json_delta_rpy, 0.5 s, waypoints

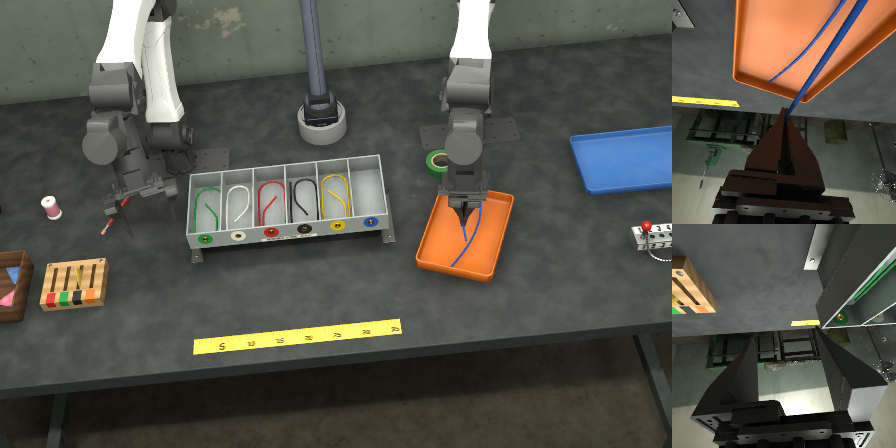R 325 -312 120, 54 15 -83, -27 96 0, 75. L 367 234 94, 47 -7 -88, 17 99 1, 1. Camera 1309 38 1225, -65 -2 -76, 7 99 -8

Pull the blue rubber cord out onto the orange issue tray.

{"right": {"position": {"x": 0.0, "y": 0.1, "z": -0.1}}, "left": {"position": {"x": -6.5, "y": 2.1, "z": -49.3}, "rotation": {"roll": -3.7, "pitch": -1.5, "yaw": 19.0}, "grip": 0.00}}
